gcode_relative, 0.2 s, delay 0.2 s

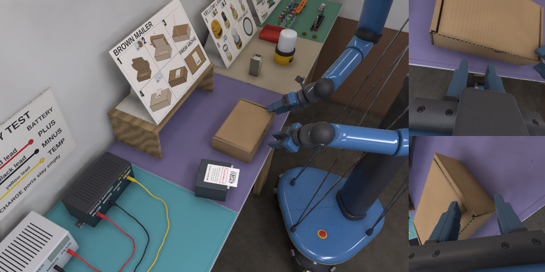R 355 -160 65, 67 -27 -69, -74 -32 -59, 55. L 408 34 98, 42 -55 -72, -57 -78 26, 30. Base. Camera 748 793 1012, -7 -66 -75, -100 9 1

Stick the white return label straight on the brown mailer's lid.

T1 G91 G1 X4.9 Y-2.9 Z15.9 A1.6 B0.5 C-0.9 S15.3
T2 G91 G1 X10.3 Y16.5 Z-1.8 A-5.6 B2.7 C5.3 S30.0
